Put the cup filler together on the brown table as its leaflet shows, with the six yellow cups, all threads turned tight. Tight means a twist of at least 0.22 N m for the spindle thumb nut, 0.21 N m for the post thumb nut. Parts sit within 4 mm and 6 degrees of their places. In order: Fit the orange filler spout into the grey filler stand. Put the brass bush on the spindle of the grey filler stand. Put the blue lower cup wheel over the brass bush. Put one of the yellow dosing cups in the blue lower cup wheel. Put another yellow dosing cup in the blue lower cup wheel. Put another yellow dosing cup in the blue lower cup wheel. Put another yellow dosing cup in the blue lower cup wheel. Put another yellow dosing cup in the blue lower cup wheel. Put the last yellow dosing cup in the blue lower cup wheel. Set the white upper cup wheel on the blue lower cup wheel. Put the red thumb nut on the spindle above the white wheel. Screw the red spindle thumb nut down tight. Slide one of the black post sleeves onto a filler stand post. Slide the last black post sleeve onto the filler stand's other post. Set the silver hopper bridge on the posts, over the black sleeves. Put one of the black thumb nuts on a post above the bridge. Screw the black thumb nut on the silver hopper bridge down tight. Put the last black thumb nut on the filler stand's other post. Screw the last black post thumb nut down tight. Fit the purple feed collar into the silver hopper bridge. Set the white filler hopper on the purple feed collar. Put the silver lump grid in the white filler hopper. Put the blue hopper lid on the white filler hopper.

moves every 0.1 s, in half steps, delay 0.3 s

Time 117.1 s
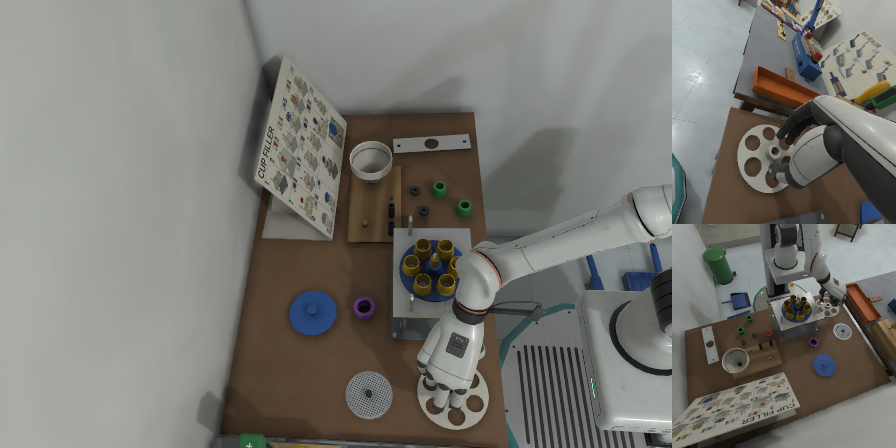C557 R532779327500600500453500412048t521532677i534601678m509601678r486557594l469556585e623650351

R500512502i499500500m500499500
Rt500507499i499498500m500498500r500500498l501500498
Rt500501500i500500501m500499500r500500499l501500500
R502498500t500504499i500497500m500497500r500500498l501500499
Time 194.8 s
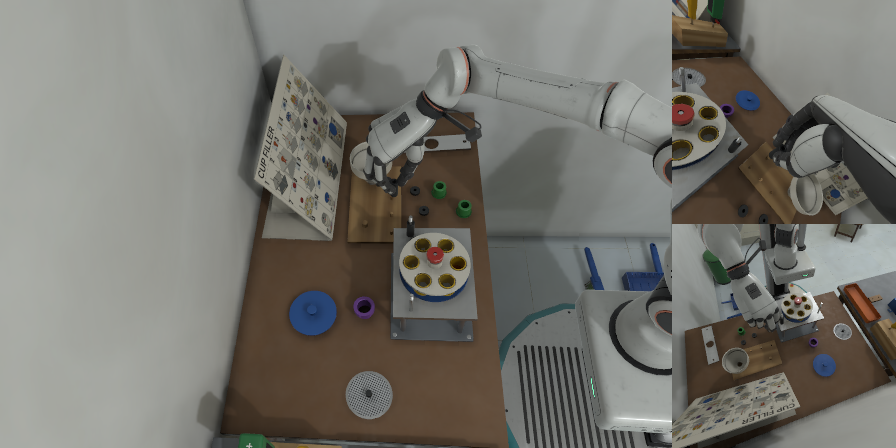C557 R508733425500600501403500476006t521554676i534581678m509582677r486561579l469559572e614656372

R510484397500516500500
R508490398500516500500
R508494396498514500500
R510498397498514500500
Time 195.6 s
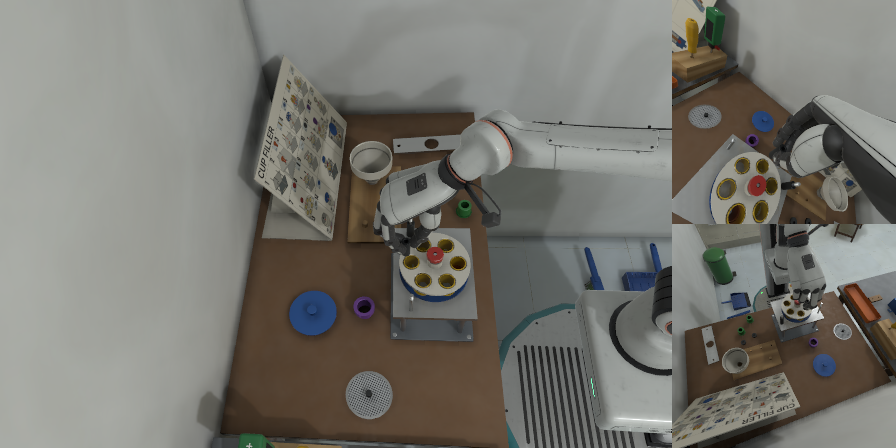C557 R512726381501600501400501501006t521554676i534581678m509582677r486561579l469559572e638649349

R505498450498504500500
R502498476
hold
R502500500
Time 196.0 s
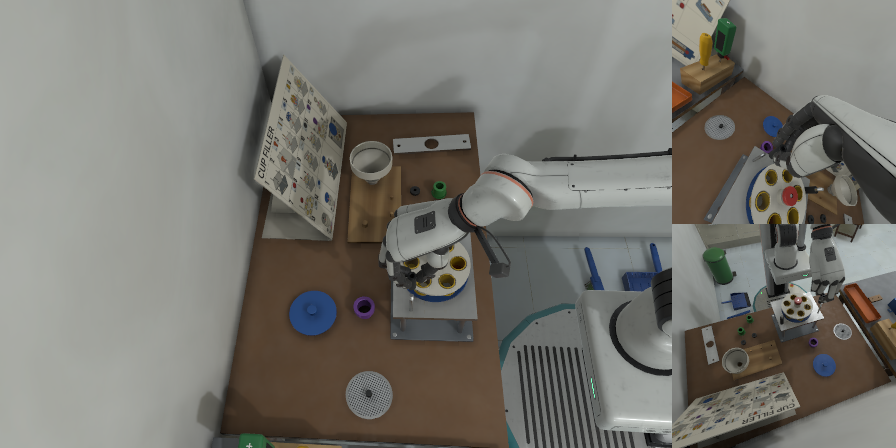C557 R513727365501600501400500507006t521554676i534581678m509582677r486561579l469559572e646649348

hold
hold
Rt502511496i498493497m500496498
hold
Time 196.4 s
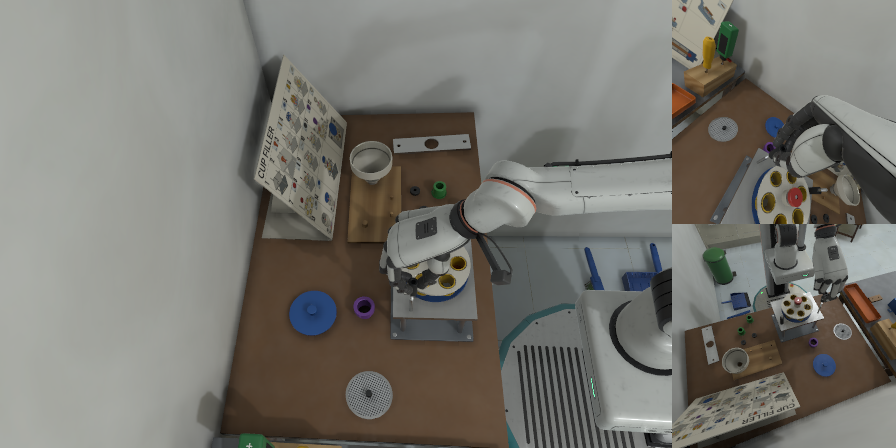C557 R513727362501600501400501508006t521554676i534581678m509582677r486561579l469559572e647649348

R500500502
hold
hold
hold
R502502500i499494498
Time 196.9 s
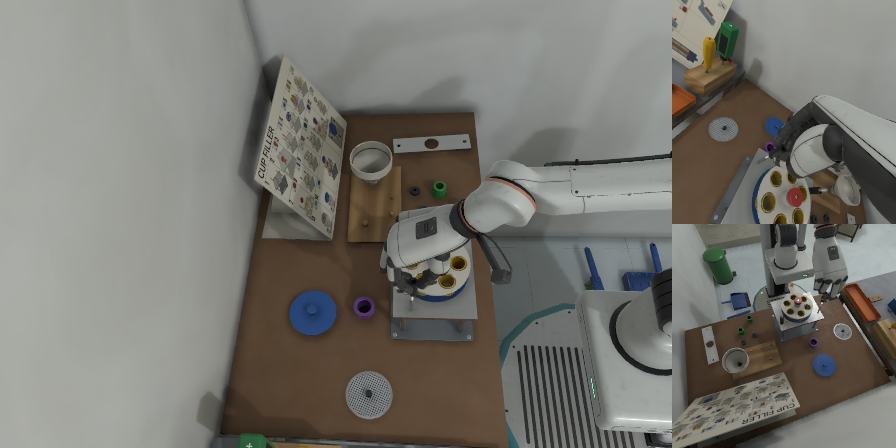C557 R513727362501600500400501508006t521554676i534581678m509582677r486561579l469559572e647649348

R504506500500500502500
R504510500
R502508500
R500508502
R500508502
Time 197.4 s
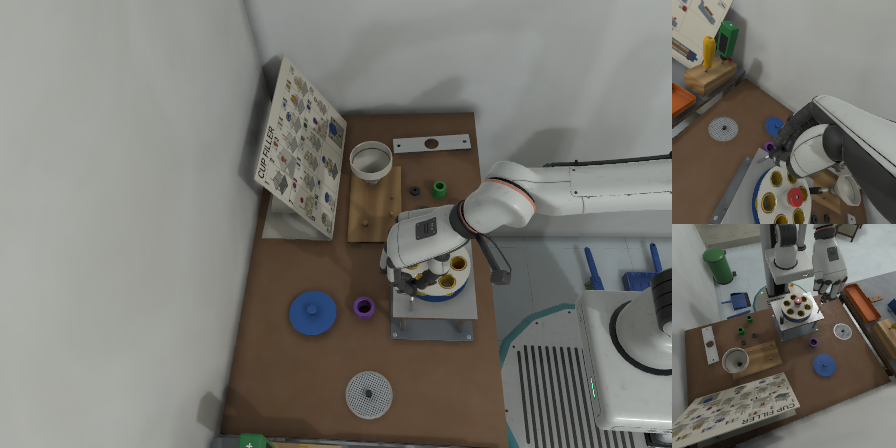C557 R513728362500600500400500508006t521554676i534581678m509582677r486561579l469559572e647649348

R500506502
R500504502
R502504502500500502500
R502506500
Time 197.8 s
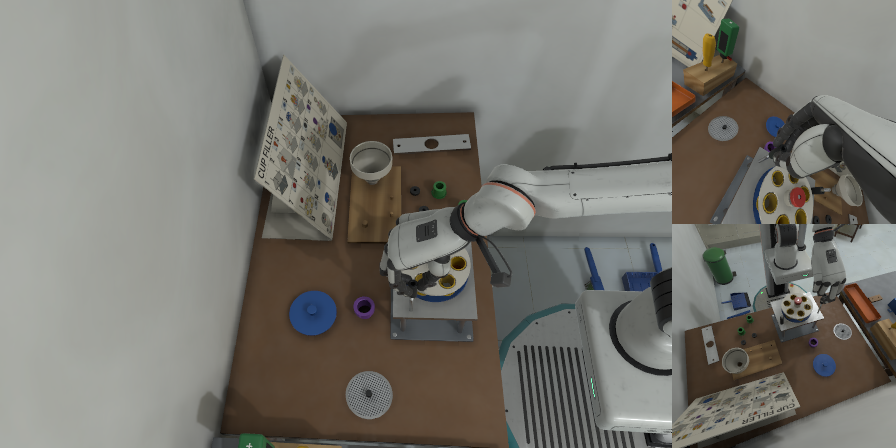C557 R513730362500600500400500508006t521554676i534581678m509582677r486561579l469559572e647649348

R502508500
R502510500
R502512500
R500512500
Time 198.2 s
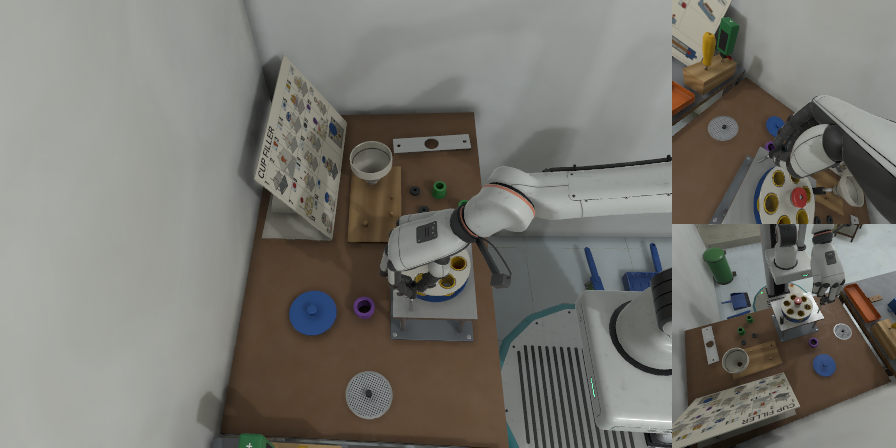C557 R513731362499600500400499508006t521554676i534581678m509582677r486561579l469559572e647649348

R500510500
R502510500
R502510502
R500510502
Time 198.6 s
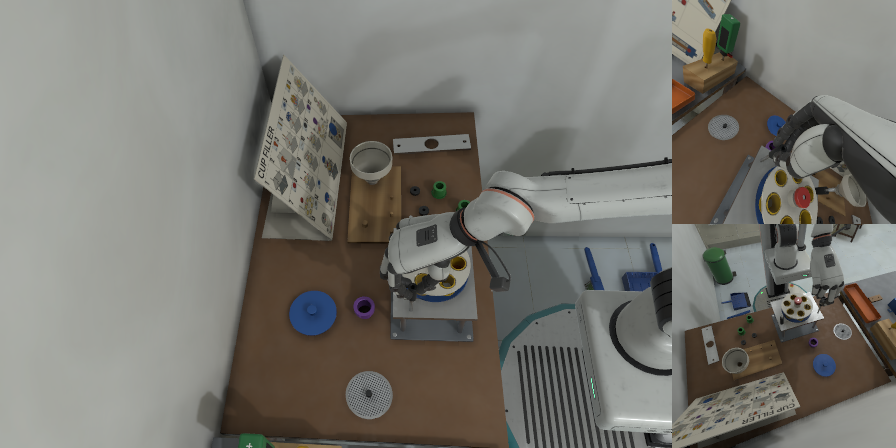C557 R513734362499600500400499508006t521554676i534581678m509582677r486561579l469559572e646649348

R500510500
R502510500
R502510500
R502510500
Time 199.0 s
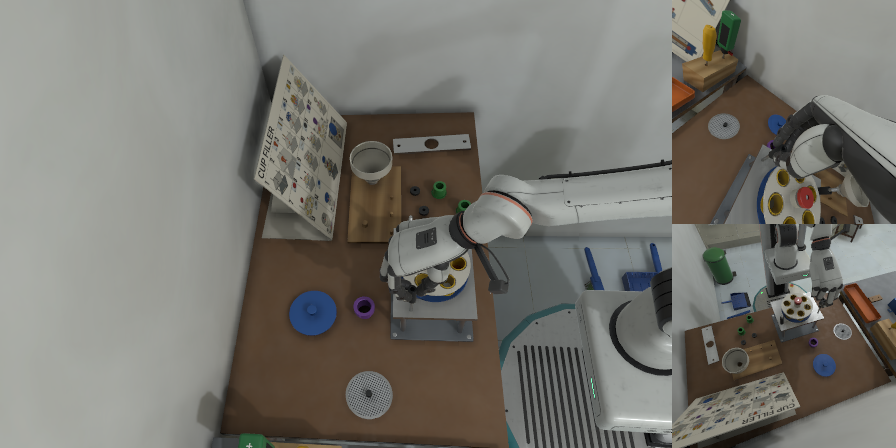C557 R513736362499600500400499508006t521554676i534581678m509582677r486561579l469559572e646649348

R502510500
R500510502
R500510502
R502510500
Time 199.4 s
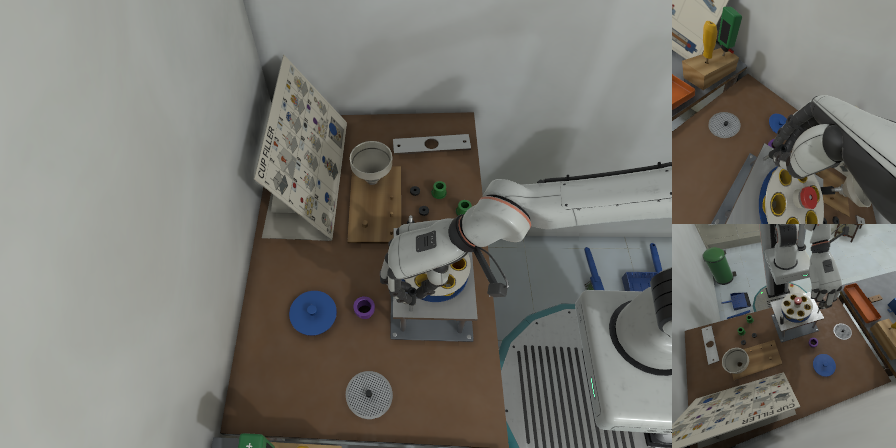C557 R513738362499600500400499508006t521554676i534581678m509582677r486561579l469559572e645649348

R502510500
R502512500
R502512500
R502510500
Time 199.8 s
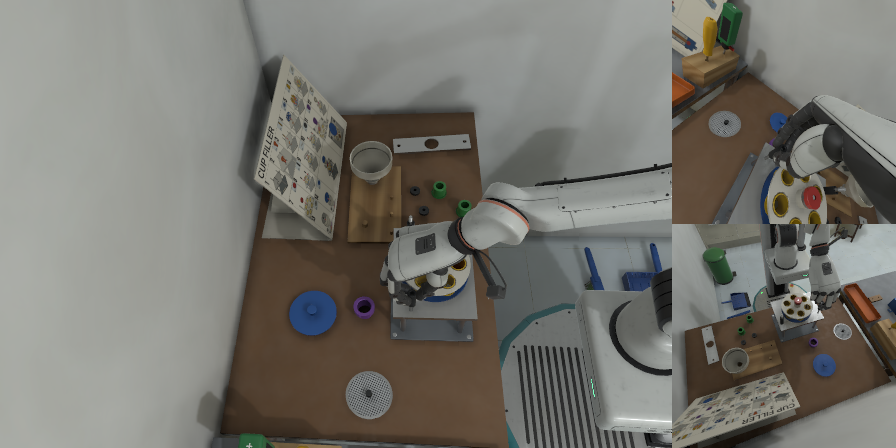C557 R513741362499600500400499508006t521554676i534581678m509582677r486561579l469559572e644649348

R500510502
R500510502
R502510500
R502510500
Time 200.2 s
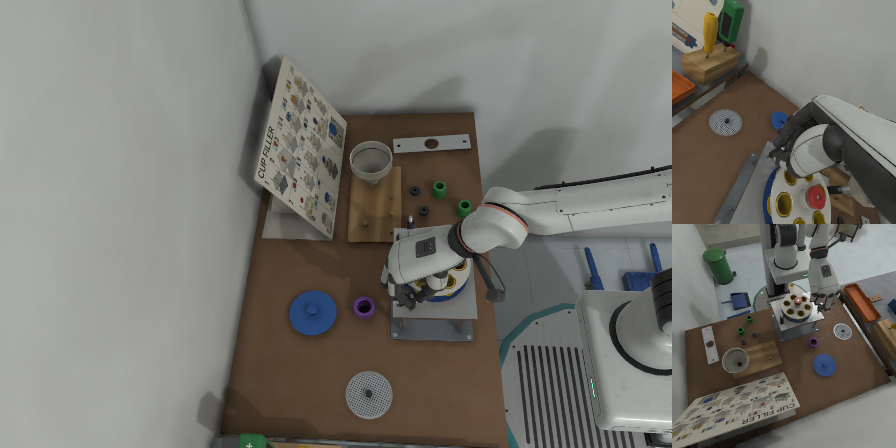C557 R513744362499600500400499508006t521554676i534581678m509582677r486561579l469559572e644649348

R502510500
R502510500
R500510500
R500506502
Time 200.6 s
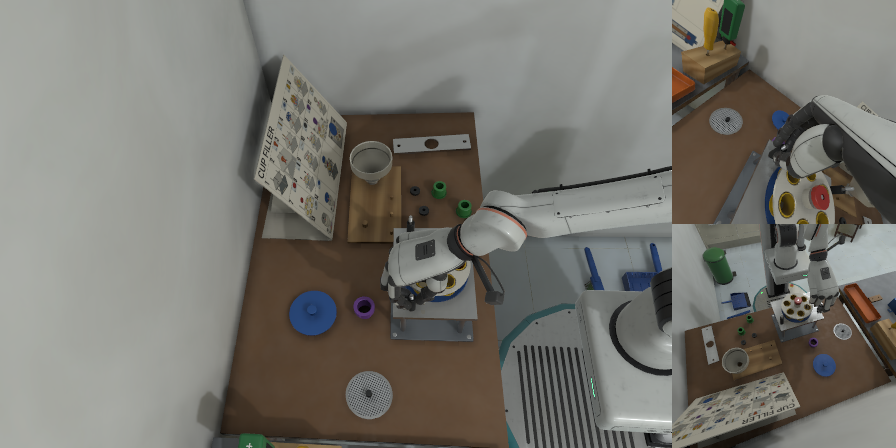C557 R513746362499600500400499508006t522554676i534581678m509582677r486561579l469559572e643649348

R502504502
R502502500
R502502500
hold
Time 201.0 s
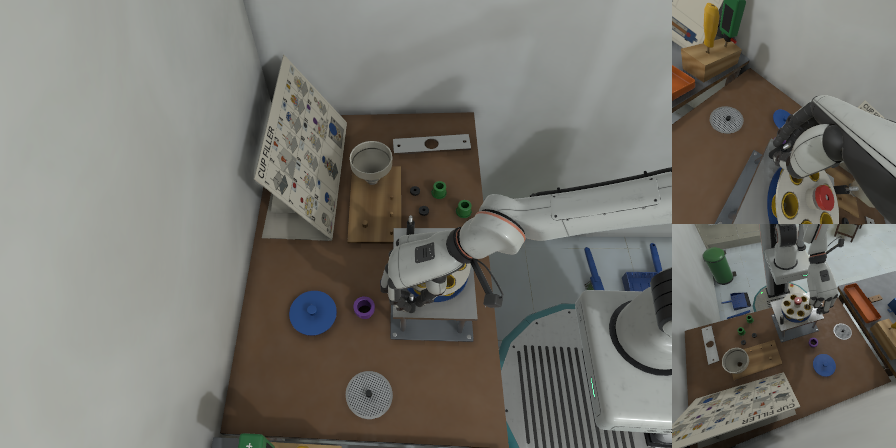C557 R513748362499600500400499508006t522554676i534581678m509582677r486561579l469559572e642649349

hold
hold
Rt500506498i499497499m500498499
Rt500499500i500499500m500499500
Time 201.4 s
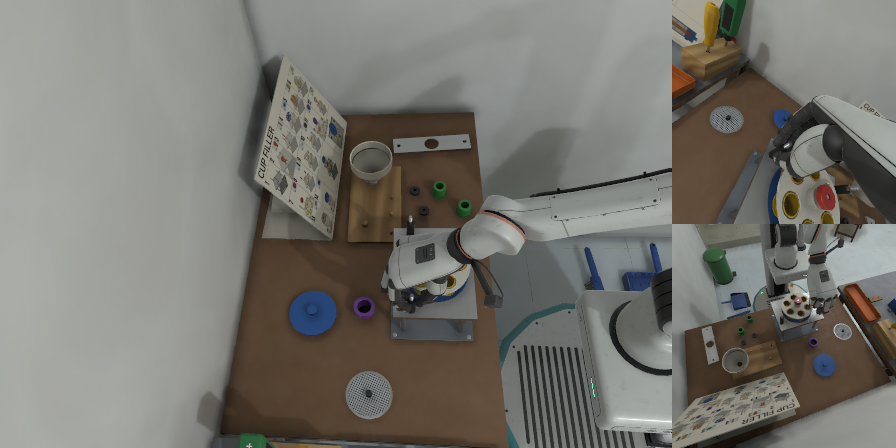C557 R513749362499600500400499508006t521554676i534581678m509582677r486561579l469559572e642649349

Ri500501500m500501500
Rt500499500i500502500m500502500
Rt500498500i500502500m500503500
Rt500497500i500503500m500503500
Rt500497500i500503500m500503500
Rt500497500m500501500r500499502l500499502
R500500500t500497500
Rr500497508l501497507
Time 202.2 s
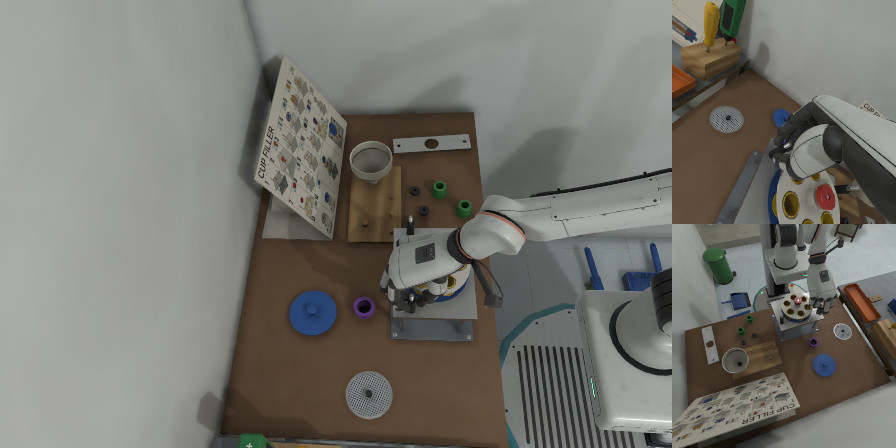C557 R513749362499600500400499508013t521551676i534584678m509585677r486561579l469559572e642649349

R500486502i499500500r500498506l501499504
R502464502t500499501m500501501l501498508
R502438504t500493501i499506500m500506501r500500503
R501416508t500488500i500512500m500512500l501499505
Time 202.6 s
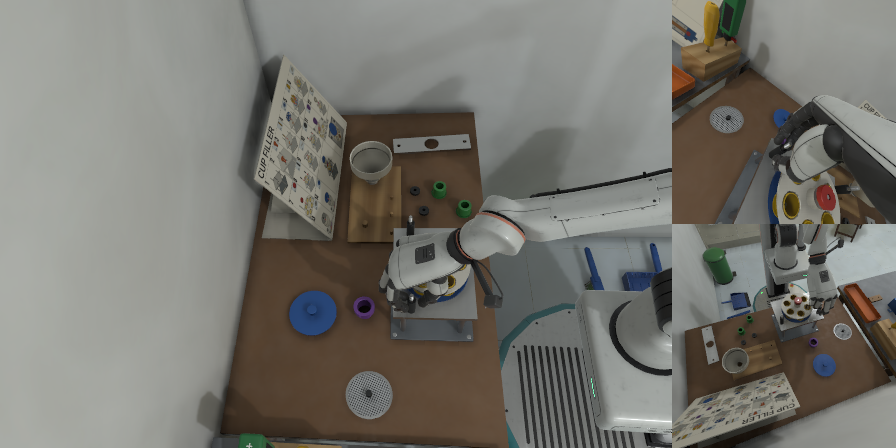C557 R513749362499600500400499508018t521547676i534587678m509586677r486559583l469557575e642649349

R501410526t500484500i500516500m500516500r500500503
R504422557t500483500i500517500m500517500r500500503
R506442583t500483500i500517500m500517500r500500503
R506466599500498498500t500483500i500517500m500517500r500500503
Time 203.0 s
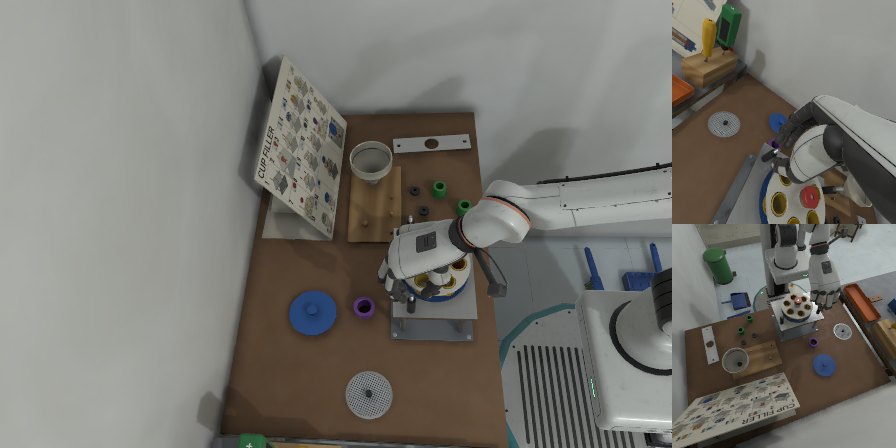C557 R513737363499600500400499508031t521540677i533593678m509593678r486558589l469555583e646649348

R508488605t500482500i500517500m500517500r500499502
R507500607t500485500i500514500m500514500
R507508607500500500500i500508500
R507512607
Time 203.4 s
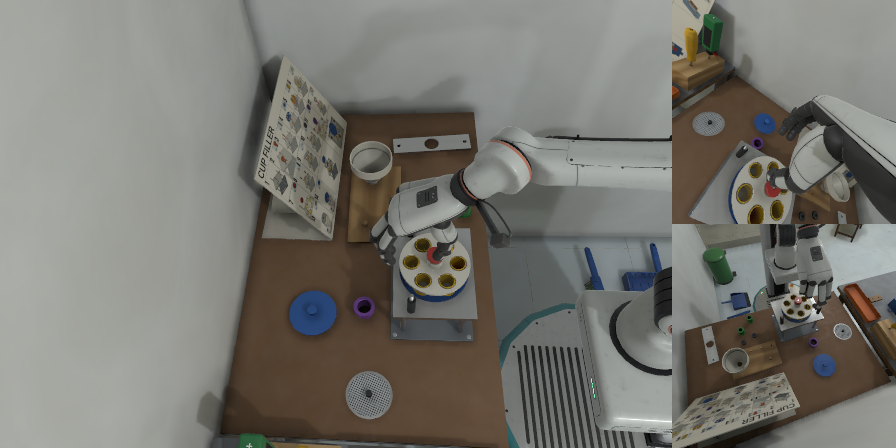C557 R514724379499600500400499507075t521519677i534615678m509616678r486558593l470555584e644649347

R508518605502498498500
R508520603
R508522603
R508524601
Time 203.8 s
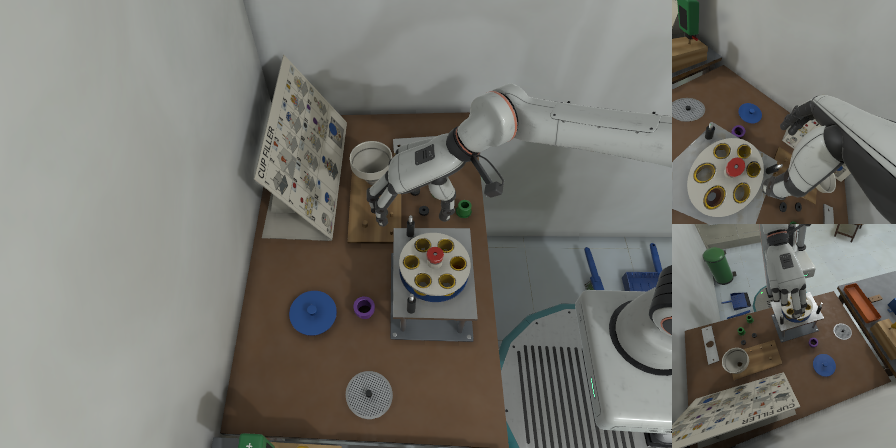C557 R516725402499600499400499506104t521504677i534629678m509629678r486557594l470555584e636649351

R508526601502500500500
R508528601
R508530601502498500500
R508530599
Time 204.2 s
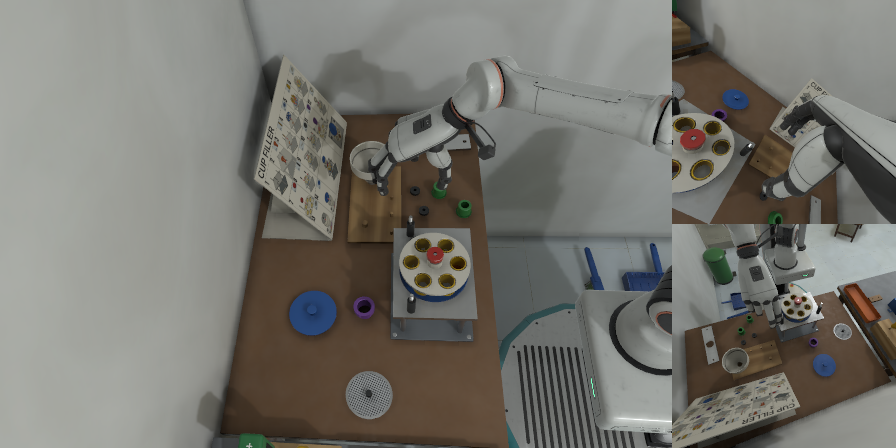C557 R517730425500600499400500505104t521503677i534629678m509629678r486557594l470555584e626651360

R508532599
R508534597
R509536595502500500500
R509536595
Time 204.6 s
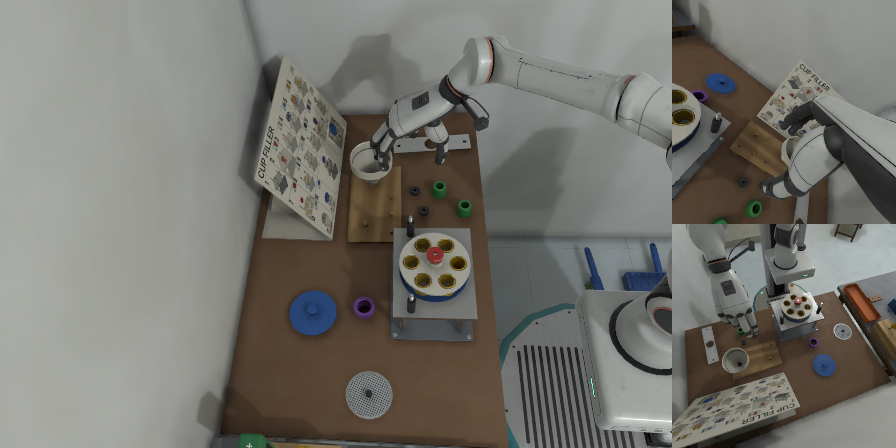C557 R519737447500600499400500503104t521503677i534629678m509629678r486557594l470555584e618655374

R508540597502498502500
R507544595
R507548589502500500500
R508552585
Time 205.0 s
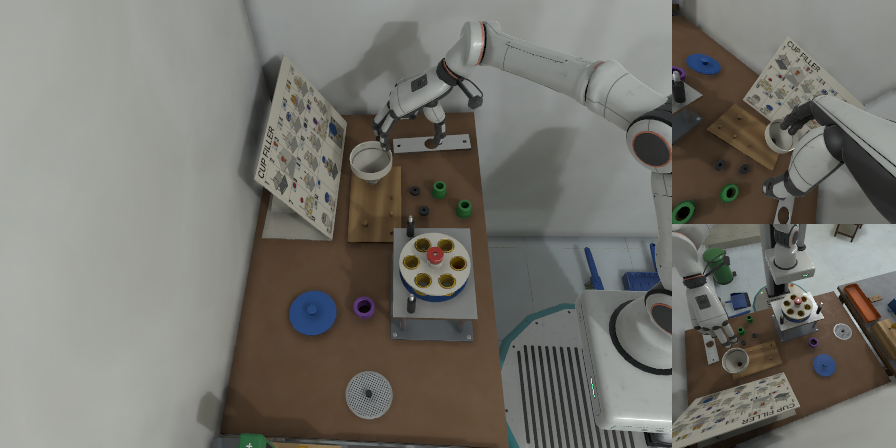C557 R521744466501600499400501503104t521503677i534629678m509629678r486557594l470555584e611664389

R508560581
R505568573502500502500
R504576559
R504584543504498500500
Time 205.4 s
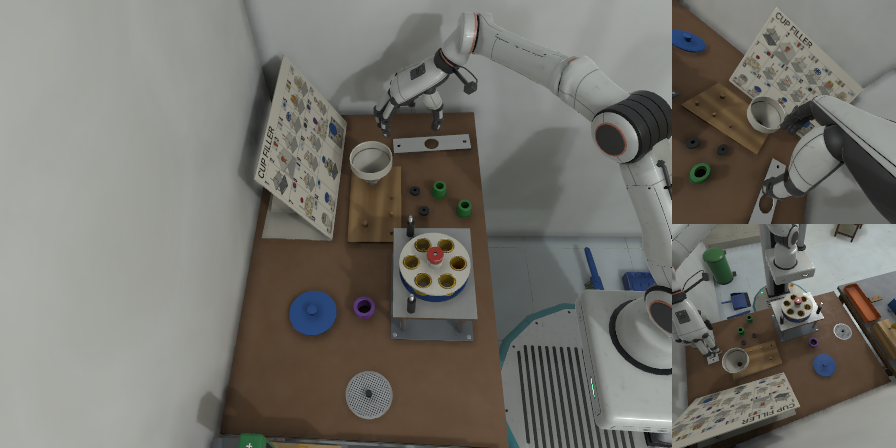C557 R523756489501600499400501502104t521503677i534629678m509629678r486557594l470555584e606678406

R501576526
R501560512
R500536502
hold
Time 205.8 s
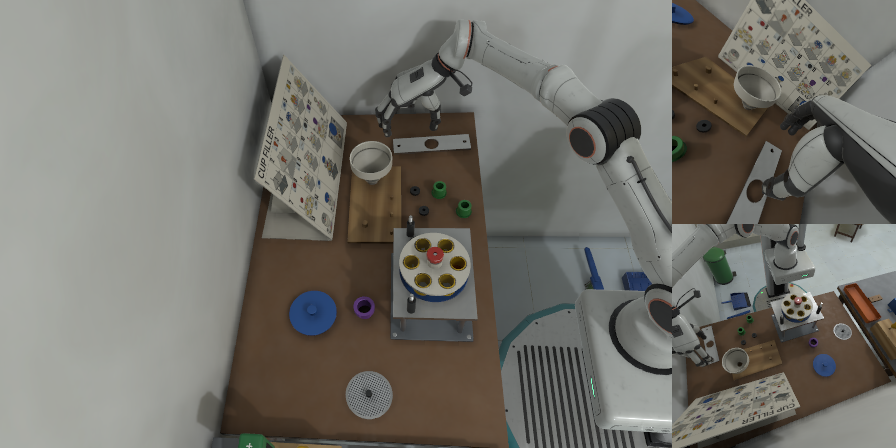C557 R524772503501600499400501501104t521503677i534629678m509629678r486557594l470555584e603694417

hold
hold
hold
hold
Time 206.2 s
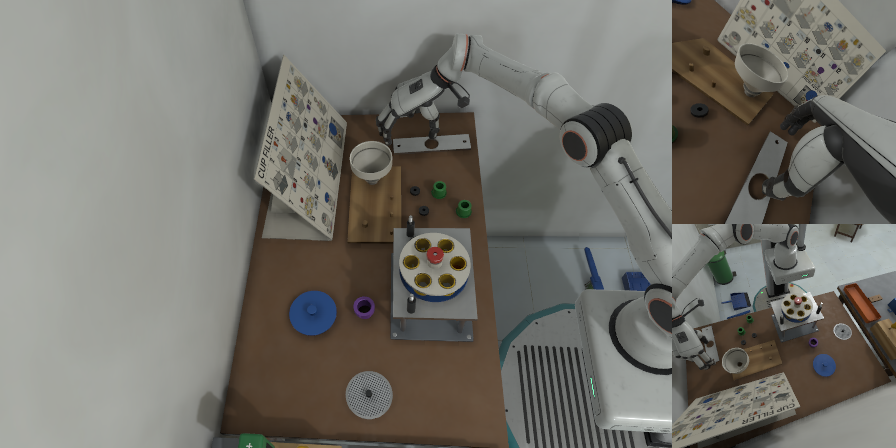C557 R524782505501600500400501500104t521503677i534629678m509629678r486557594l470555584e602698419

hold
R500496496
hold
hold
hold
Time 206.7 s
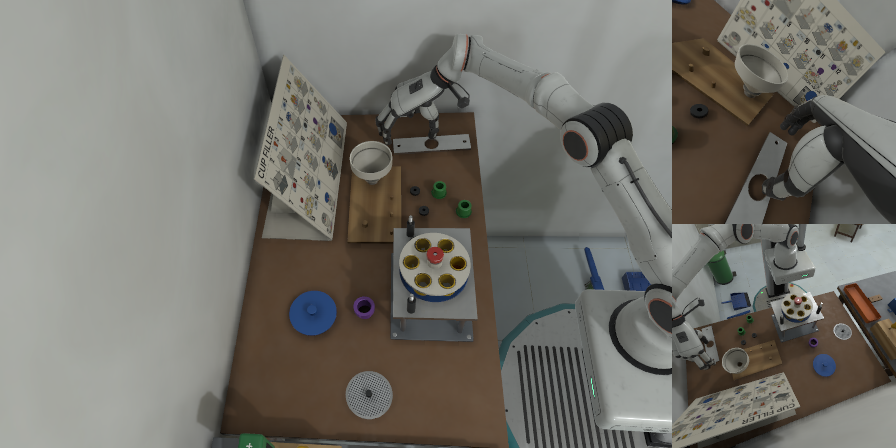C557 R524782505500600500400500501104t521503677i534629678m509629678r486557594l470555584e602697419

R502500496
R502504496
R502508498
R502510498
R504510496500502502500
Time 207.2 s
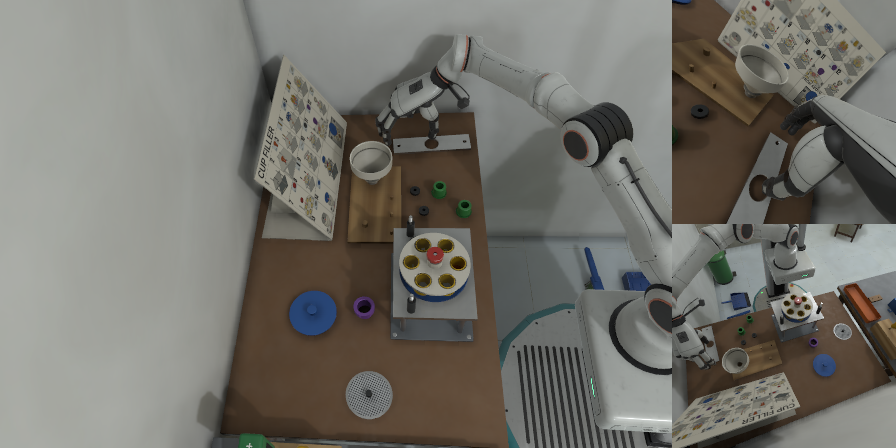C557 R524782504500600500400500501104t521503677i534629678m509629678r486557594l470555584e602697419

R502508496
R502506498
R500508498
R502510498
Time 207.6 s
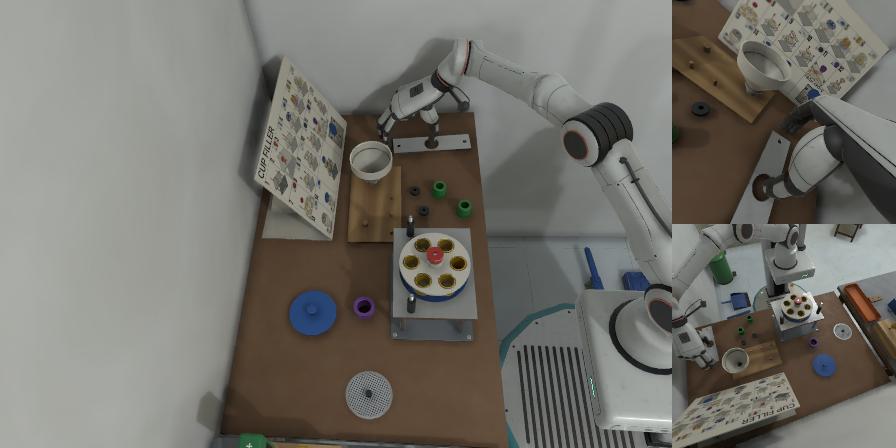C557 R524784504500600500400500501104t521503677i534629678m509629678r486557594l470555584e602697419

R502510498
R502508498
R500504498500500500500
R500502498
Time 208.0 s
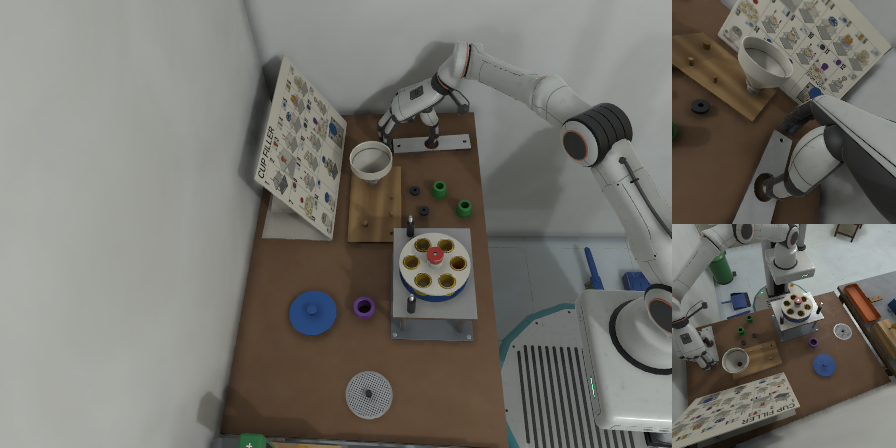C557 R524787504500600500400500501104t521503677i534629678m509629678r486557594l470555584e602698419

R500502498
R502504498
R502498498
Rt501500500
hold
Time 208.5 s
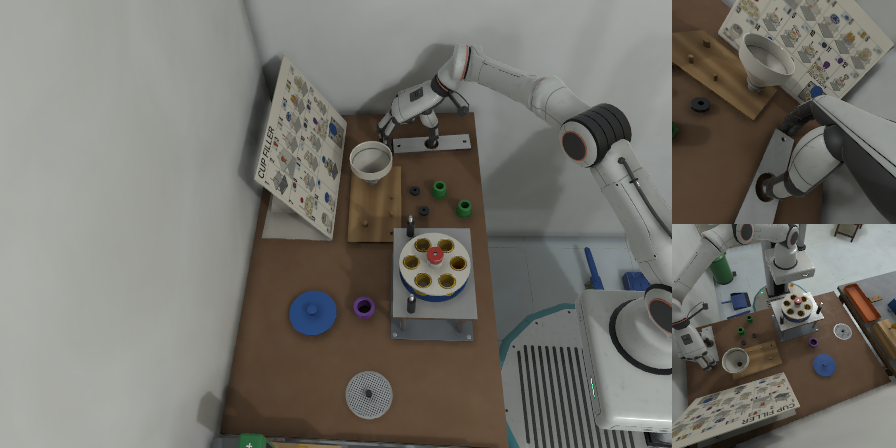C557 R524788504500600500400500501104t521503677i534629678m509629678r486557594l470555584e602698420

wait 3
Rt500502500i500498500m500497500
R500498498500498498500i500499500m500499500
Rt500507500i500497500m500496500r500501497l500501498
Rt500512500i500495500m500494499r500500496l501501496
R502498498t500511500i500494500m500493500r500500496
Rt500510500i500494500m500493500r500500496l501501496
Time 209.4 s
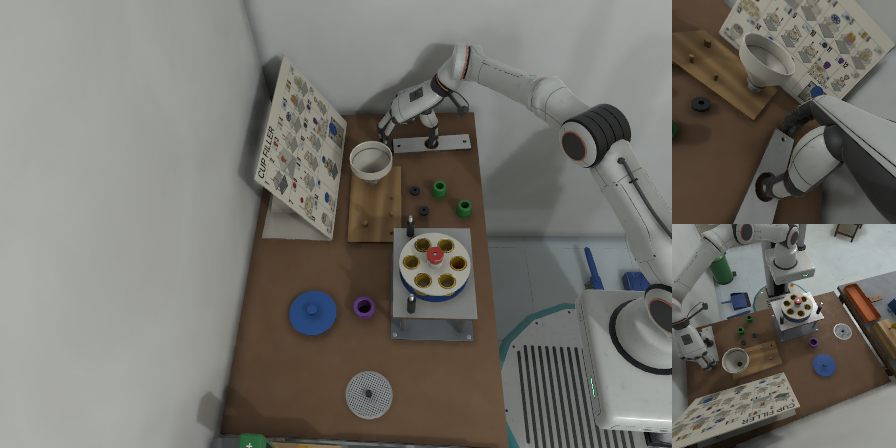C557 R524788504500600500400500501101t522505677i534628678m509628678r486557594l470555584e602699420

Rt500508500i500493500m500493500r500500496l501501497
R502498498t500503500i500495500m500495500r500500496l500501497
R510498499r499501497l500501497
R518498498500502500500t500504500l500500499
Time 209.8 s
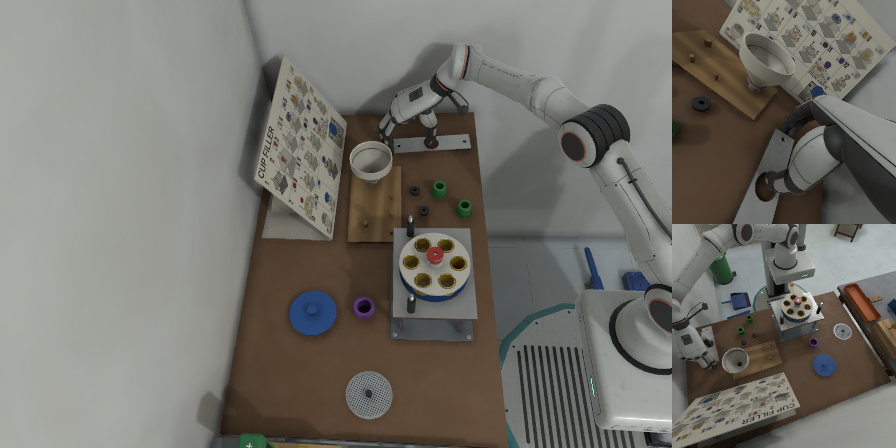C557 R524788504501600500400501501084t522516677i534622678m509622678r486557588l470557579e602699420

R528498499i500497500r499502499
R534498497500502500500t500505500m500496500
R540500498500504500500i500496500r500501500
R544500498
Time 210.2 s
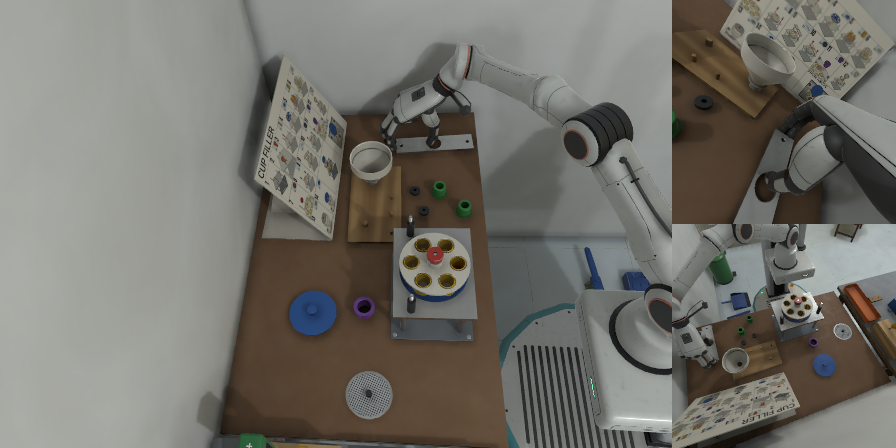C557 R526788504500600500400500501083t522516677i534620678m509620678r486558585l470558576e603697419

R551500497500502500500m500496500l501500501
R555500497500504500500
R555500497
R549500497498502498500
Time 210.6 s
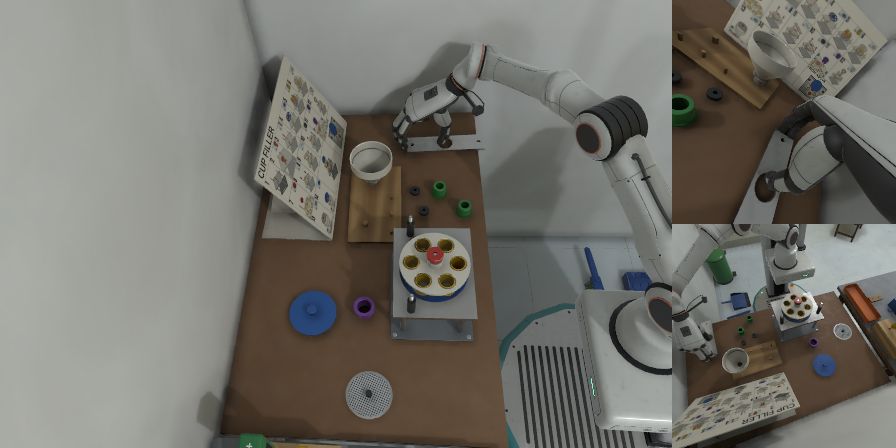C557 R535788504500600500400500503082t521517677i534620678m509620678r486559585l470557577e607692418

R545500496498504498500
R540500498t501504500
R534502497
R526502499500502500500l500500499
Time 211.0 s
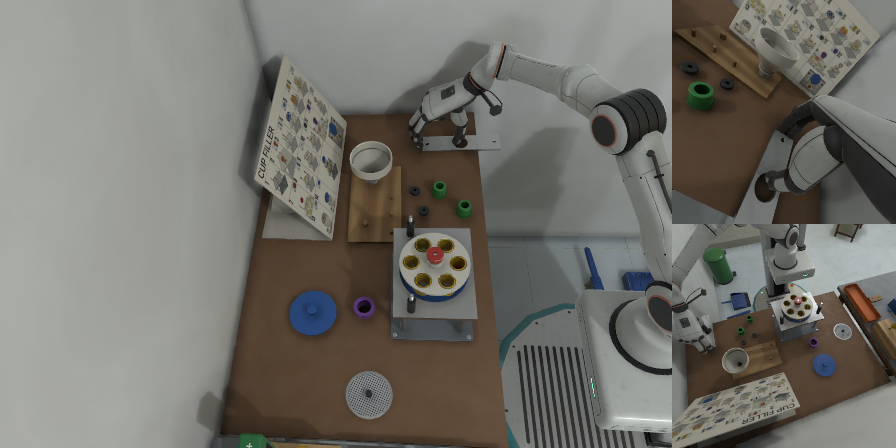C557 R545788503500600500400500506081t521517677i534619678m509619678r486559585l470558577e612687417

R518502498r500500499
R514502497r500501498
R508502497l501500498
Rr500501498
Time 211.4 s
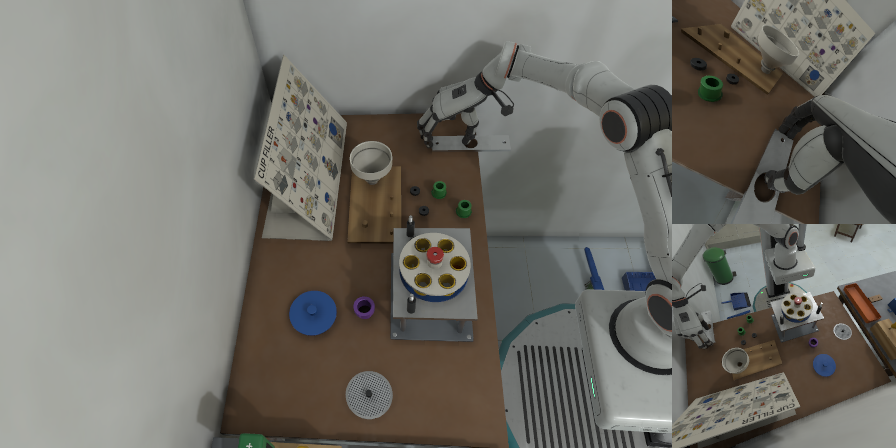C557 R552787503500600500400500508080t522517677i534619678m509619678r486559585l469558577e615684416

Rt500502500
Rt500501500i499498500r500500501l500500501
R500498498500500500500t500500499i499499500m500498500l500500502
Rr500499502
Rt500501500i500499500r500499502l501500502
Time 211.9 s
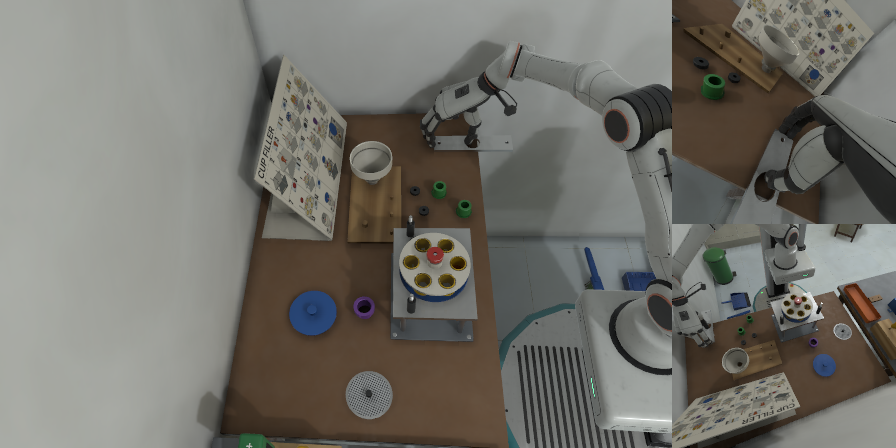C557 R553787503499600500400499508080t522518677i533619678m509619678r486560583l469558575e616683415

Rt499502501i500497500m500496500
R500498498
Rt500502500
Ri500497500
hold
Rt500502500
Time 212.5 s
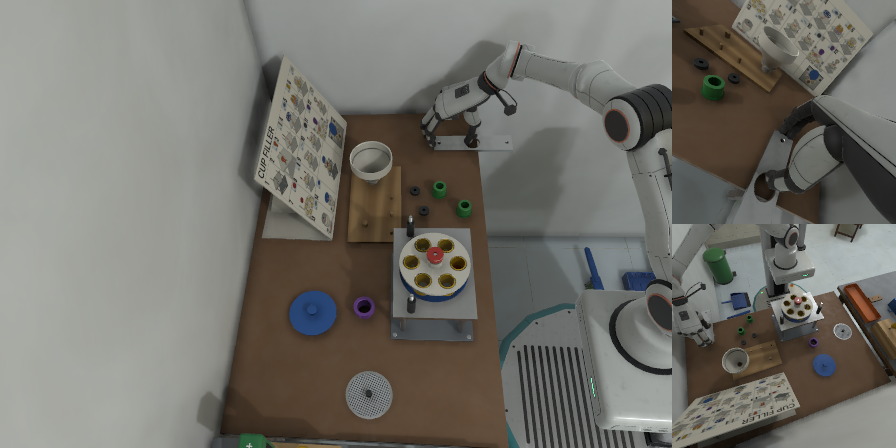C557 R553787503499600500400499508078t522518677i533618678m509617678r486559586l470557578e616683415

Rt500501500i501500500m500498500r500500501l501499501
Rt500495500i500504500m500503500r500500503l501499503
Rt500490500i500509500m500508500r500497505l501498504
Rt500489500i500509500m500509500r500497505l500498504
Ri500506500m500507500r500499504l500500503
Rl500500502
Rm500501500r499501502l500500502
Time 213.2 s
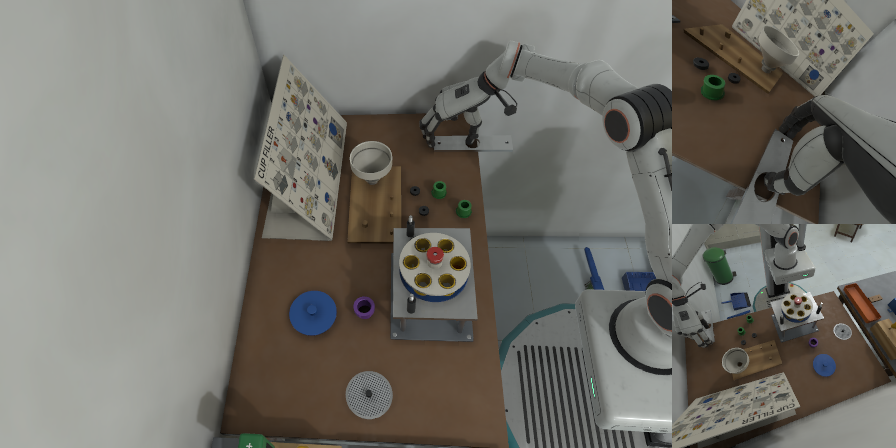C557 R553787503499600500400499508089t522512677i533622678m509622678r486557590l470555581e616683415

Rl500500501
R502484498t500506500i500495500m500494500
R504464498500500498500t500511500i500489500m500488500
R510460499500510498500t500511500i500489500m500488500
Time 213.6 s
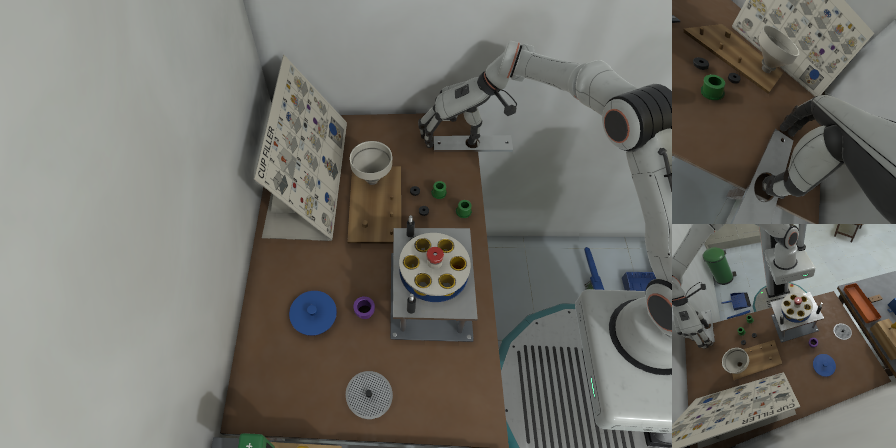C557 R553787503500600500400500508098t522507677i533626678m509627678r486557593l470555584e616683415

R516474498502522496500t500499500i500501500m500499500
R520488496505532494500t500503500i500499500m500498500r500501499l501500499
R520492496505536494500t500501500i500497500m500496500r500501500l501500500
R520494496505536494500t500504500i500496500
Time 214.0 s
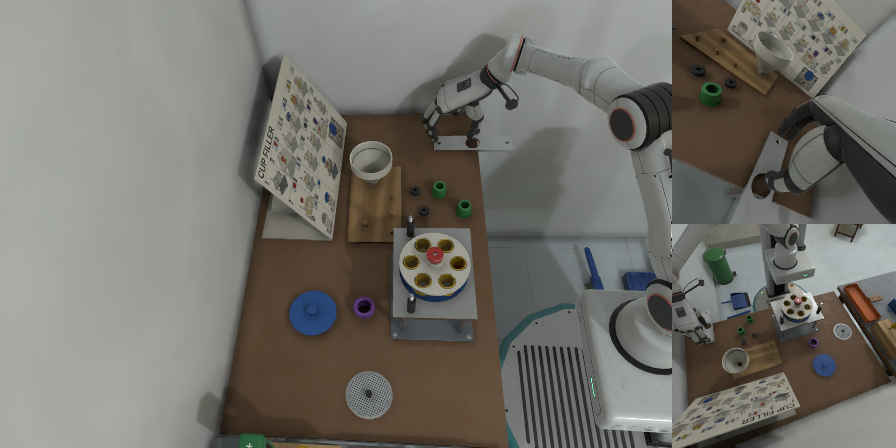C557 R555781503501600500401501513076t522518677i533615678m509615678r486557594l470555585e617680413

R519496496505536494500t500504500i500495500r500500501
R517496496505536494500i500499499m500498499r500500499
R517498496507536495500t500508499i500496499m500496499r500500496l500501497
R517498496507534495500t499500500i500499500m500499500r500499500l500501500
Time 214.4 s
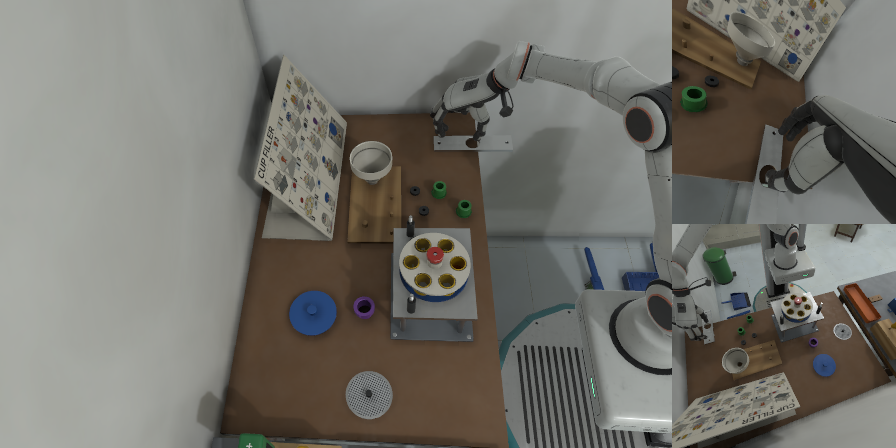C557 R559780502505600502408504539073t522519677i533614678m509612678r486557594l470555585e619672405

R517498496505536494500t499499500m500501500r500500502l500500501
R514498497505536492500r500500502
R512498497505534492500
R515498495505532494500
